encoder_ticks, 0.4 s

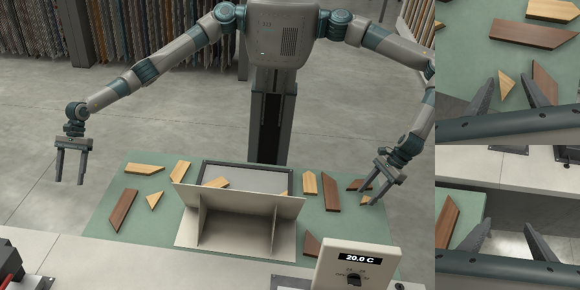R joints 51 47 -22 38 -117 55 -29, 778 -716 958, 62 -2 -79, -3 -100 0, 76. L joints 72 66 -106 91 -73 38 -55, 577 398 869, 19 -42 -89, -92 -40 0, 61. Torso joints 837. Base. Camera 1748 7 1953, -78 -13 -61, -17 99 0
2624,2588,1799,2484,722,2678,1720,76,2873,2797,839,3089,1213,2485,1426,61,837,0,0,2048

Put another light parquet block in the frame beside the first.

2624,2588,1799,2484,722,2678,1719,76,2871,2796,840,3086,1215,2486,1423,34,837,0,0,2048
